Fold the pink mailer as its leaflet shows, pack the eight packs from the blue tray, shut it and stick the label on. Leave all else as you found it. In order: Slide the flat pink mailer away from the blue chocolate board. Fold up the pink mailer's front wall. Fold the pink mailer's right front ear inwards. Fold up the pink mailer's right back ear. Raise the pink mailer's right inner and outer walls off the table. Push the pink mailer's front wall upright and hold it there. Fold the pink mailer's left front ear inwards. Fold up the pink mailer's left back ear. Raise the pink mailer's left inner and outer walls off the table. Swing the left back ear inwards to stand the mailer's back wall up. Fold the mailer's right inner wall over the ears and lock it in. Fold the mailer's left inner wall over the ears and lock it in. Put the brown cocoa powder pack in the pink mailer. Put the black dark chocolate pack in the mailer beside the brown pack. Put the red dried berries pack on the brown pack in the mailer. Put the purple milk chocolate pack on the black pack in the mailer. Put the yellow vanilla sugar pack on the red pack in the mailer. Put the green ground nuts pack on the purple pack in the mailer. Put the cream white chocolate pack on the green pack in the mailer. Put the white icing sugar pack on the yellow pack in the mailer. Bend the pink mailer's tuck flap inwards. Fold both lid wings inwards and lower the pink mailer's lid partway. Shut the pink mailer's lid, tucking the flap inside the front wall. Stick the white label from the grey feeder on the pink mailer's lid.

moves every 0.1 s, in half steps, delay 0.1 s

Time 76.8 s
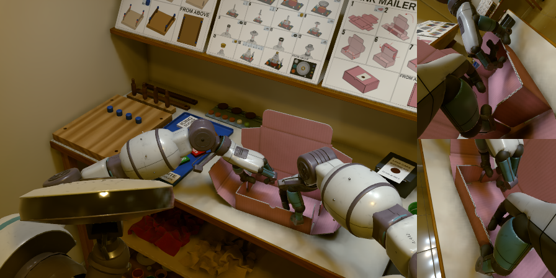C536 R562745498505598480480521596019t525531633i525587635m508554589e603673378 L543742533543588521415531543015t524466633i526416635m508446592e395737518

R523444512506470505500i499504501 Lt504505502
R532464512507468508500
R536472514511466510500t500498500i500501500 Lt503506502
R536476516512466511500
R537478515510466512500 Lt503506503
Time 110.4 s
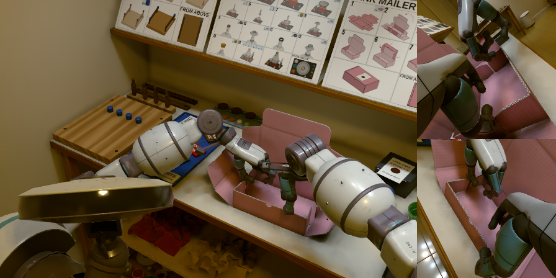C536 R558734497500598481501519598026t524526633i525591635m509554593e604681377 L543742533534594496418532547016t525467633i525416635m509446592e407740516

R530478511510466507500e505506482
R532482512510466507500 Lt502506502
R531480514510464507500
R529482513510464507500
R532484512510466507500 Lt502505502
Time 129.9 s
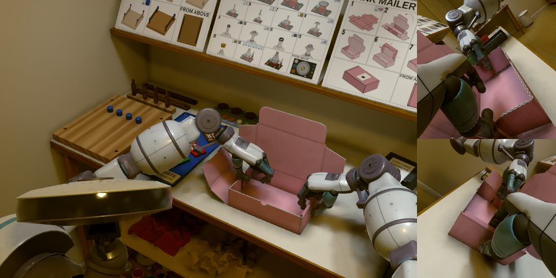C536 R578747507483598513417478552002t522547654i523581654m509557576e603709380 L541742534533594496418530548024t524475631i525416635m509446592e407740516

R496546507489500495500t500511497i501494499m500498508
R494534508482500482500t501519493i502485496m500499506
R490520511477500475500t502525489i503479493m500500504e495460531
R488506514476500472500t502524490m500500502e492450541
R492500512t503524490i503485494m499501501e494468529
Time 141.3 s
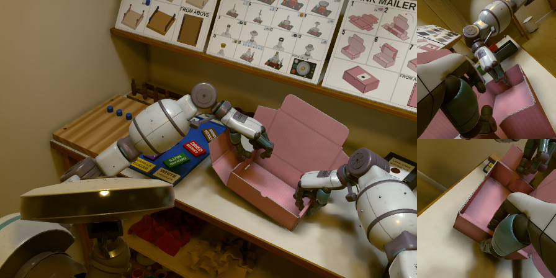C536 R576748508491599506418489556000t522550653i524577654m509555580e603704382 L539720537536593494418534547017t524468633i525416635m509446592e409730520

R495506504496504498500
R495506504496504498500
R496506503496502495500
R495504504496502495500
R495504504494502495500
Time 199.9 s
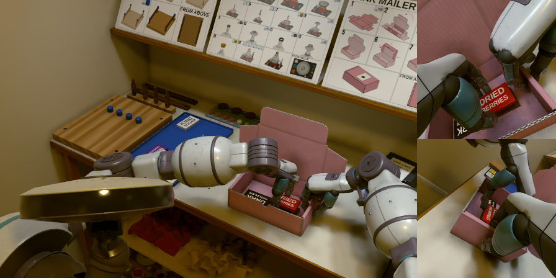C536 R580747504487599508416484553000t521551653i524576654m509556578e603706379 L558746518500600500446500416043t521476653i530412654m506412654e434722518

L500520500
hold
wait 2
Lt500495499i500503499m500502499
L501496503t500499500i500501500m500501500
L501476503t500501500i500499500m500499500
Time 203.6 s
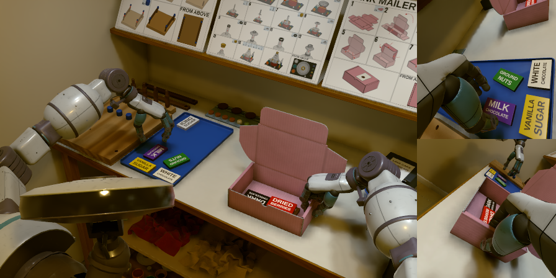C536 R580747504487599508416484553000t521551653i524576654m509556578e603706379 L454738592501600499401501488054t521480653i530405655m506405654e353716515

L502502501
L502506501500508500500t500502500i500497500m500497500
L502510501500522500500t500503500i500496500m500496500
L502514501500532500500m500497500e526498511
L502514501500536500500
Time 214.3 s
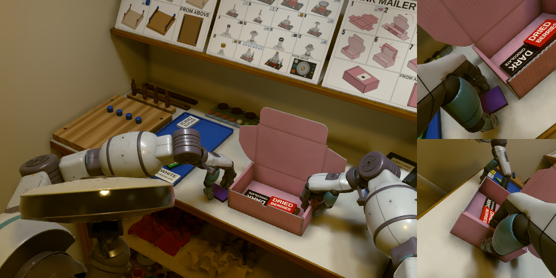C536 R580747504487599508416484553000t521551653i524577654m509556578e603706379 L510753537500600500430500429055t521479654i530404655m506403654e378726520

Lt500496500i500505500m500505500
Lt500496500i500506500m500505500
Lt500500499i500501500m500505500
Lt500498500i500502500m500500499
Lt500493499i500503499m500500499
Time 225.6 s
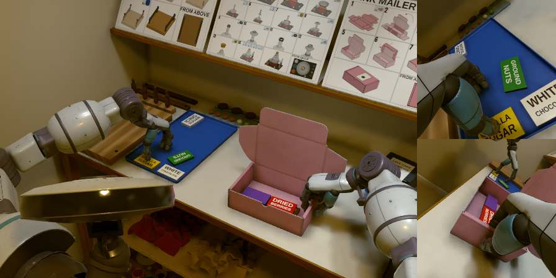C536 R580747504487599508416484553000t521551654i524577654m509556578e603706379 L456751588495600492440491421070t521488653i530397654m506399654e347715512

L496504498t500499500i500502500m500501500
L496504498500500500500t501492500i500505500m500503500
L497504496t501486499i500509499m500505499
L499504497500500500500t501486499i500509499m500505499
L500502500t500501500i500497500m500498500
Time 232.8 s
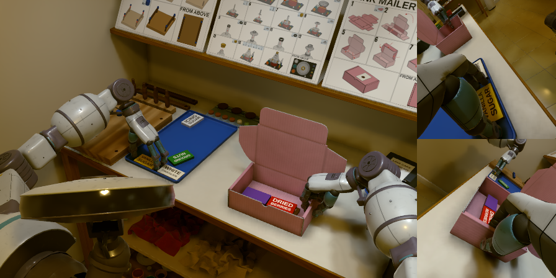C536 R580747504487599508416484553000t521551654i524576654m509556578e603706379 L447752577500600500419500558091t521498654i530386655m506386654e357719515

Lm500505500
Li500505500m500505500
Lt500496500i500505500m500505500
Lt500501500i500501500m500500501
Lt500495500i500502500m500501500
Lt500489500i500505500m500502499
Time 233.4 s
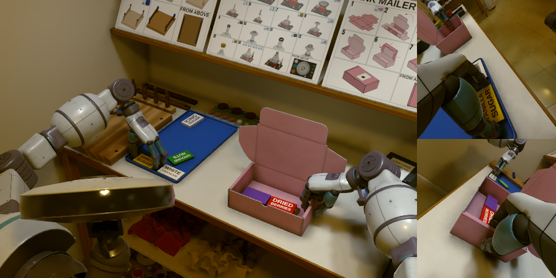C536 R580747504487599508416484553000t521551654i524576654m509556578e603706379 L447752577500600500419500558083t521496653i530392655m506392655e357719515

Lt500485500i499509500m500504499
hold
Lt501485500i500511500m500507500
L496498495
L492498489
L489500487
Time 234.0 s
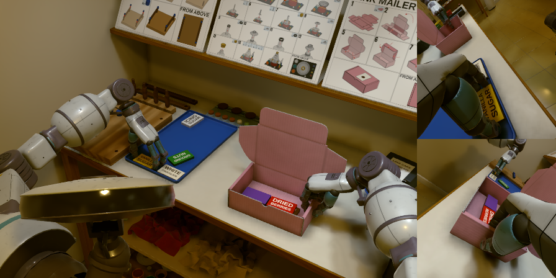C536 R580747504487599508416484553000t521551654i524576654m509556578e603706379 L447752577500600500419500558080t521494653i530394655m505393654e357719515

L489500487
L487500486
L487500486
L489500487
L489500490
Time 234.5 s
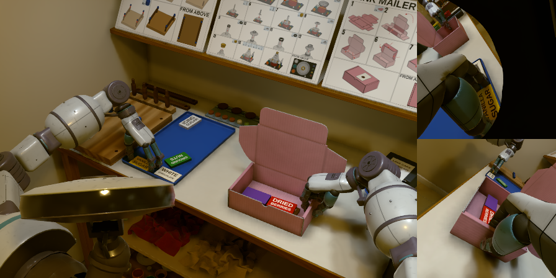C536 R580747504487599508416484553000t521551654i524576654m509556578e603706379 L444752574500600500419500558080t521494653i530394655m505393655e352719513

L494494495
L500488500
L505484503
L505482503
L503472504
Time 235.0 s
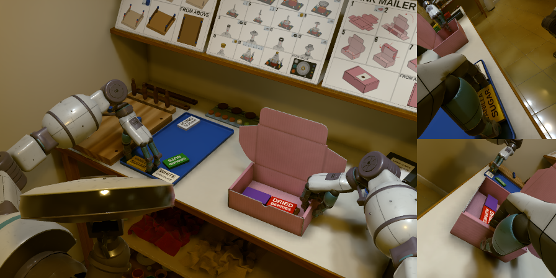C536 R580747504487599508416484553000t521551654i524576654m509556578e603706379 L443749572500600500419500558080t521494653i530394655m505393655e350719513

L501460503e502480505
L500454500
L500454500
L500472500
hold
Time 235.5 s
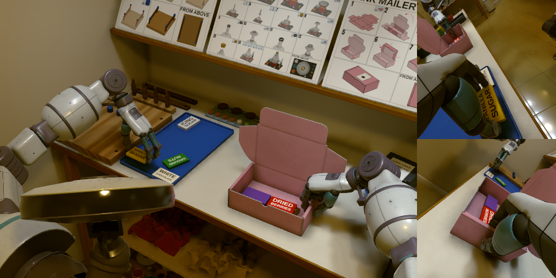C536 R580747504487599508416484553000t521551654i524576654m509556578e603706379 L443739572500600500419500558080t521494653i530394655m505393655e352715514

L500502500
hold
L505498498500498500500
L533492488500484500500
L561486477500470500500
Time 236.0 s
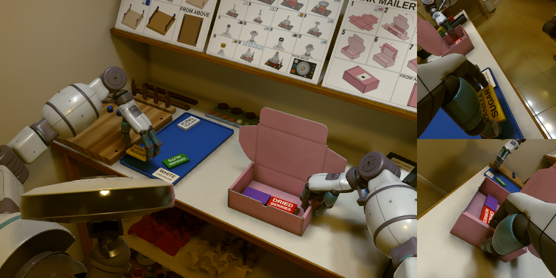C536 R580747504487599508416484553000t521551654i524576654m509556578e603706379 L443738572500600500419500558080t521494653i530394655m505393655e352714514

L575484471500464500500
L575482471501462498500e502498501
L575482471501462498500e504496502
L575482471501462498500e509496505
L578484470501462498500e514498507
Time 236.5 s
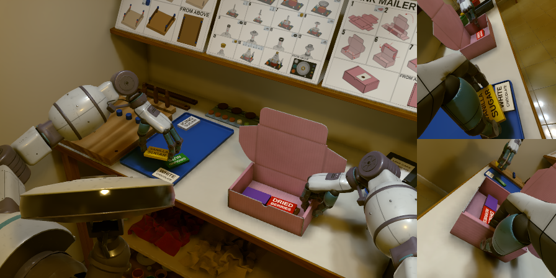C536 R580747504487599508416484553000t521551654i524576654m509556578e603706379 L460734566499600500405499533080t521494653i530394655m506393655e353714515

L578482470501462498500e518496509
L578482470501464498500
L575482471501464498500
L575482471501462498500
L578482470501462498500
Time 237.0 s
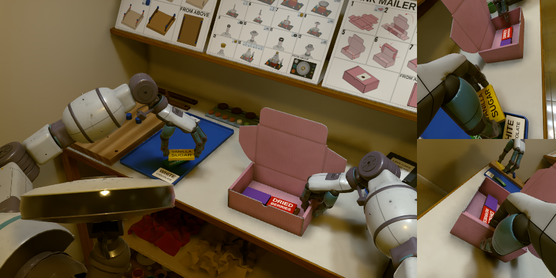C536 R580747504487599508416485553000t521551654i524576654m509556578e603706379 L482729557499600499400499495080t521494653i530394655m506393655e360714518

L580486467503464499500
L584488464503464499500
L585490461503466499500e563490517
L590494456501468498500
L593496451501470498500
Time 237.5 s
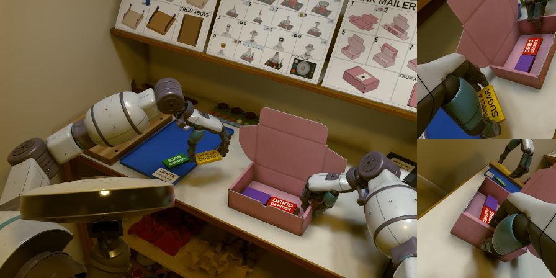C536 R580747504487599508416485553000t521551654i524576654m509556578e603706379 L504726548499600499408499462080t521494653i530394655m506393655e375712522

L594502449503472499500
L594502449503472499500
L594502447502472501500e603492506
L596500448502470501500e607488501
L596500448502470501500e613488495
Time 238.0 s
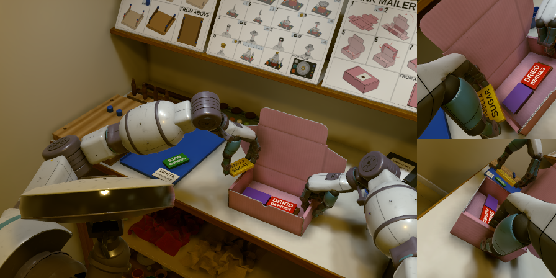C536 R580747504487599508416485553000t521551654i524576654m509556578e603706379 L529725535500600499422499438080t521494653i530394655m506393655e400712525

L594502447502472501500e614492489
L594502449503472499500e613492482
L590506452501474498500e608492477
L579514455500476500500e596496475
L554540469502484501500e560516479
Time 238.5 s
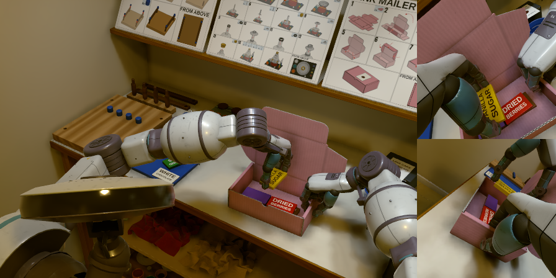C536 R580747504487599508416485553000t521551654i524576654m509556578e603706379 L551726523500600499439500421080t521494653i530394655m506393655e430709521

L528564485502492501500e525530486
L508574497e499536493
L502570501501500498500e491538495
L500556500e490530497
L500538500
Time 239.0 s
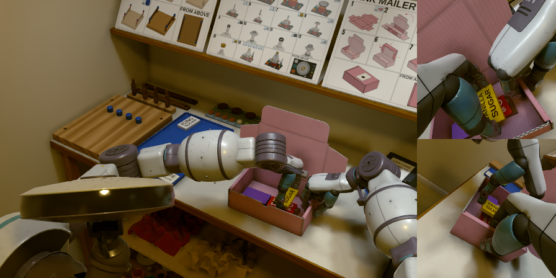C536 R580747504487599508416485553000t521551654i524576654m509556578e603706379 L561739517500600500448500415080t522494653i530394655m506393655e438716518

L500520500
hold
hold
hold
L500498500t500492500i500505500m500503500
L498494499t500499500i500500501m500501500
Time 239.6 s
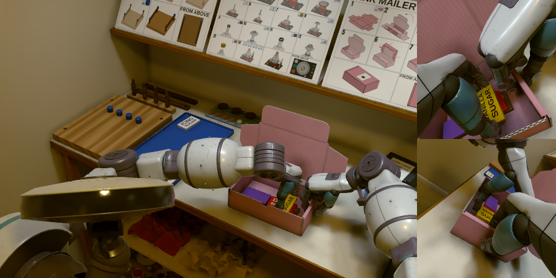C536 R580747504487599508416484553000t521551654i524576654m509556578e603706379 L561746517500600500448501415080t522494653i530394655m506394655e437719517

L499478497t500501500i500499500m500499500
L497456496
L496430498t500501500i500499500m500499500e508460506
L491416504499502502500i500499500m500498500e503452508
L470430518499512502500t500503500i500495500m500494500e472464515
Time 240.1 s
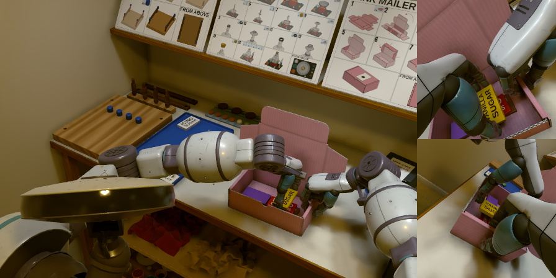C536 R580747504487599508416484553000t521551654i524576654m509556578e603706379 L561737516501600500448500415083t521496653i530392655m505392655e438715518

L446458531500520500500t500502500m500495500e434484523
L423480546500528500500t500501500e406498526
L411492551498534499500e387508523
L407498554498534499500e381512518
L407500554498534499500e385510510
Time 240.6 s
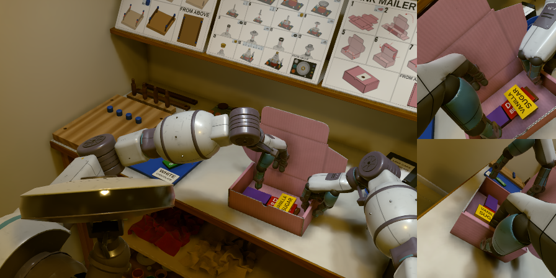C536 R580747504487599508416484553000t521551654i524576654m509556578e603706379 L545726525500600501431501427090t521498653i530388655m505387655e419711524

L407500554497534501500e387508505
L406498555497534501500e393504499
L406498555497534501500e397504494
L407500554498536499500e403502491
L409504554498534499500
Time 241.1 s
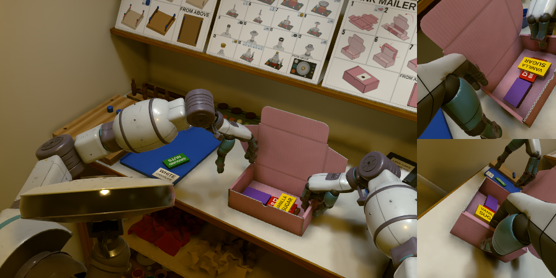C536 R580747504487599508416484553000t521551654i524576654m509556578e603706379 L523725538500600500414500450090t521498653i530387655m505387655e390712525

L412504558497532501500
L414510562499530502500
L418518564499528502500
L422524568497524501500
L426528570498522499500e461502489
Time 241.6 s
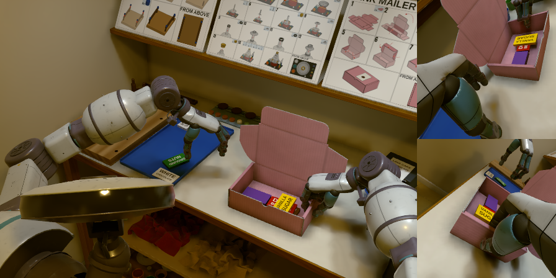C536 R580747504487599508416484553000t521551654i524576654m509556578e603706379 L499727553500600501402500478090t521498653i530387655m505387655e370714521

L429532572500522500500e469500491
L429532573499522502500
L429532572499522502500
L434532567500520500500
L458518542502512501500
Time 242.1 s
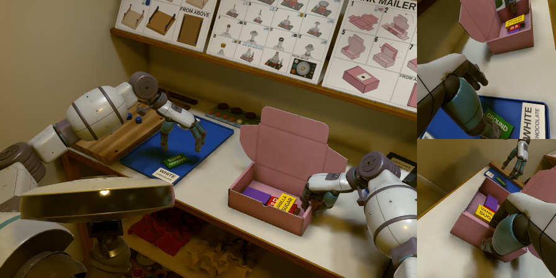C536 R580747504487599508416484553000t521551654i524576654m509556578e603706379 L477735574500600499400500502090t521498653i530387655m505387655e363715518

L486506513
hold
L503500499
L500502500500502500500t500498500i500501500m500502500
L500506500500514500500t500495500i500504500m500505500
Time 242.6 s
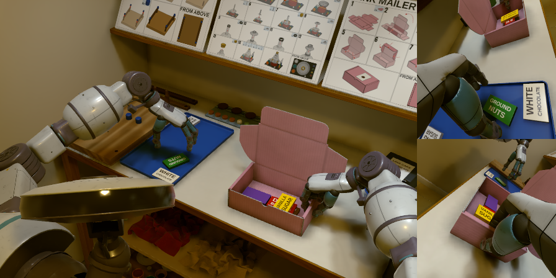C536 R580747504487599508416484553000t521551654i524576654m509556578e603706379 L472737579500600500400500508090t521498653i530387655m505387655e363716518

L500510500500528500500t500491500i500508500m500508500
L503512499499534502500t500489500i500510500m500510500
L503512499499536502500t500495500i500504500m501500500e535496511
L503512499500536500500t500494500i500503500m500502500
L503510499500536500500t500501500m500502500
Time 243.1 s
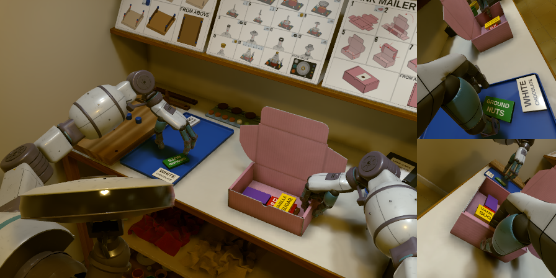C536 R580747504487599508416485553000t521551654i524576654m509556578e603706379 L472740579500600500405500531070t522487653i530397655m506396655e369716520

L503512499499536502500t500498500i500504500m500505500
L503512499499536502500i500501500m500501500
L503512499499534502500t500488499i500507499m500503499
L503512499499534502500t500499500i500501500m500502500
L500512500501536503500t500499500i500501500m500501500
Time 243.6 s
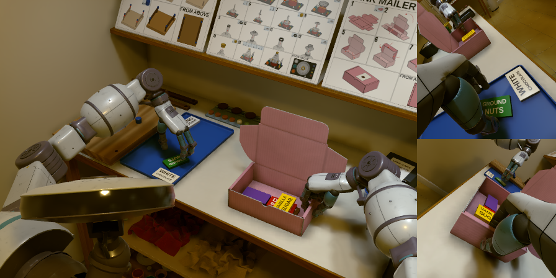C536 R580747504487599508416485553000t521551654i524576654m509556578e603706379 L473743578501600500421501561063t522483653i530401655m506399655e379716522

L501512498502536501500t500503500m500501500
L503516499499528502500
L502522501499520502500t500501500e525494504
L500530500501512503500
L500532500
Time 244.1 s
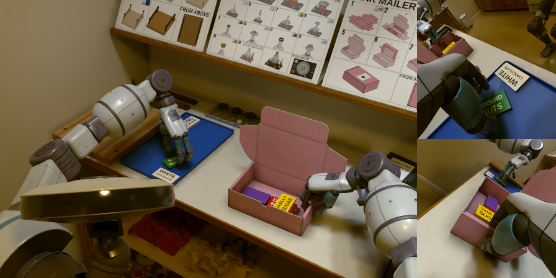C536 R580747504487599508416484553000t521551654i524576654m509556578e603706379 L473747578500600500441501581061t522482653i530402655m506401654e388715524

L500526500500500500500
hold
L500500500
hold
Lt500498500i500502500m500502500
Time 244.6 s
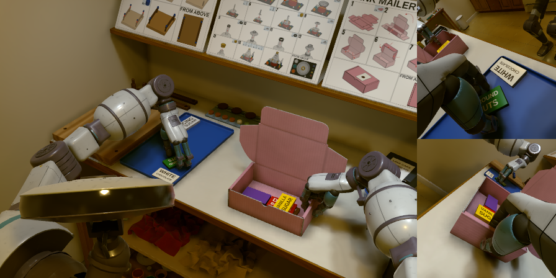C536 R580747504487599508416484553000t521551654i524576654m509556578e603706379 L473752578500600500443500582061t521483653i530402655m506401654e388717523

Lt500495500i500505500m500505500
hold
Lt500496500i500505500m500505500
Lt500496500i500505500m500505500
Li500505500m500505500
Lt500496500i500505500m500505500
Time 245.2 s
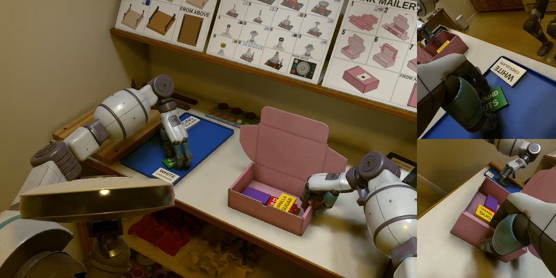C536 R580747504487599508416484553000t521551654i524576654m509556578e603706379 L473752578500600500443500582049t522477653i530408655m506408654e388717523

Lt500501500i500505500m500505500
Lt500498500i500502500m500500499
Lt500493499i500503499m500500499
Lt500488498i500504498m500500499
Lt500490499i500504499m500502500
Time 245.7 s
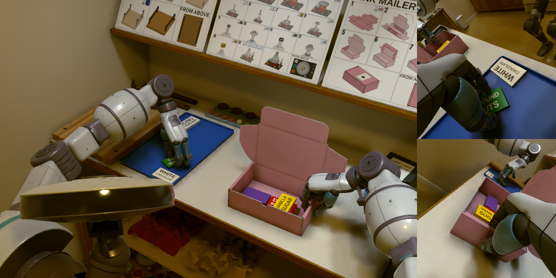C536 R580747504487599508416484553000t521551654i524576654m509556578e603706379 L473752578500600500442500582045t522477653i530412655m506411654e388717523

L500498500t501490499i500506499m500504500
L500486500t501491499
L502470501
L502446501
L501432498
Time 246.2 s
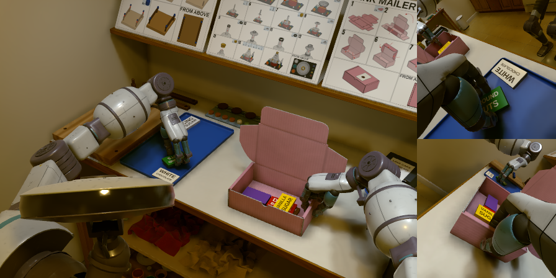C536 R580747504487599508416485553000t521551654i524576654m509556578e603706379 L473749578500600500443500582043t522475653i530412654m506411655e388716524

L501452498
hold
hold
L499502502
L501498498500498500500
